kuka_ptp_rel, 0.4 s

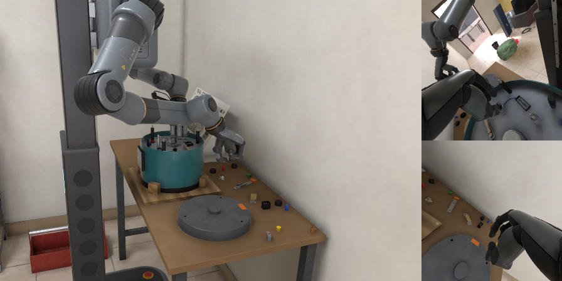R joints -37 44 -27 130 -11 -47 48, 332 -248 204, 0 0 -100, 100 0 0, 1, tips 17 34 108, 25 59 109, 6 44 75, -13 40 67. L joints 7 48 -69 133 42 -54 -32, 223 -3 203, -1 -4 -100, 19 98 -4, 19, tips 17 -29 124, 25 -64 125, 6 -64 125, -13 -40 66. Torso joints 837. Base. Camera -178 -1300 682, 37 87 -33, 93 -37 5

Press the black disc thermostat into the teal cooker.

R: PTP_REL {A1 0.02, A2 -0.03, A3 -0.04, A4 0.00, A5 -0.04, A6 -0.05, A7 0.00}
R: GRIP(1.6)
L: PTP_REL {A1 0.13, A2 -1.05, A3 -0.01, A4 0.65, A5 -0.04, A6 0.37, A7 0.42}
L: GRIP(18.4)
